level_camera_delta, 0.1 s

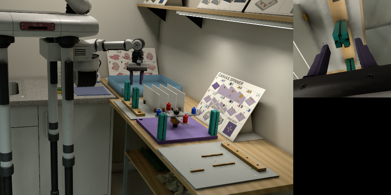R -32 462 1970, 0 100 0, -94 0 -35, 48. Base. Camera 644, 2 27 96, 100 -6 0

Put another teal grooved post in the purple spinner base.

R501505500 B500500500
